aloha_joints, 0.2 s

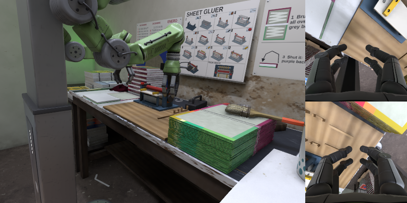R joints -1 -57 88 83 119 150 -90, 346 -191 1017, 0 0 -100, -87 -49 0, 18, tips 18 -17 146, 18 17 146, -18 17 146, -18 -16 147. L joints 1 -58 87 84 118 150 -119, 344 203 1016, 0 0 -100, 55 -84 0, 45, tips 18 30 146, 18 -31 146, -18 -30 146, -18 30 146. Torso joints 811. Base. Camera -251 -766 1185, 63 74 -25, 77 -64 5
[0.011, -1.010, 1.527, 1.461, 2.068, 2.614, -2.079, 0.36, 0.018, 0.030, 0.146, 0.018, -0.031, 0.146, -0.018, -0.030, 0.146, -0.018, 0.030, 0.146, -0.010, -1.000, 1.529, 1.449, 2.070, 2.615, -1.575, 0.14, 0.018, -0.017, 0.146, 0.018, 0.017, 0.146, -0.018, 0.017, 0.146, -0.018, -0.016, 0.147, 0.811, 0.000, 0.000, 0.000]

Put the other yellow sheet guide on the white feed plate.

done
